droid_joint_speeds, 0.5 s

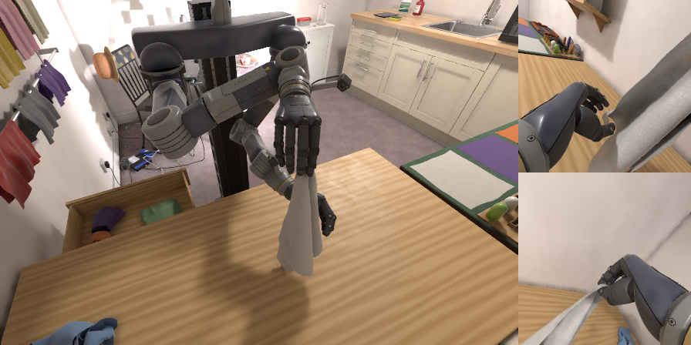R joints 2 94 -71 82 12 -110 75, 609 -34 1163, 54 -25 -81, 73 -35 59, 0, tips 15 42 123, 21 55 125, 4 54 124, -12 50 121, -27 52 109. L joints 99 -40 -112 87 -86 -41 120, 606 27 925, 86 -28 -43, -35 -93 -9, 35, tips 15 -21 124, 21 -71 125, 4 -72 125, -13 -72 122, -27 -74 110. Torso joints 531. Base. Camera 879 -232 1449, -69 27 -67, 39 92 -3

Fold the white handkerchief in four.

[0.00, 0.00, 0.00, 0.00, 0.00, 0.00, 0.00, 1.00, 0.000, 0.000, 0.000, 0.000, 0.000, 0.000, 0.000, 0.000, 0.000, 0.000, 0.000, 0.000, 0.000, 0.000, 0.000, 0.02, -0.04, 0.03, -0.03, -0.04, 0.04, 0.00, 0.65, 0.000, -0.006, 0.000, 0.000, 0.000, 0.000, 0.000, 0.000, 0.000, 0.000, 0.003, 0.000, 0.000, 0.004, 0.000, 0.000, 0.000, 0.000, 0.000]
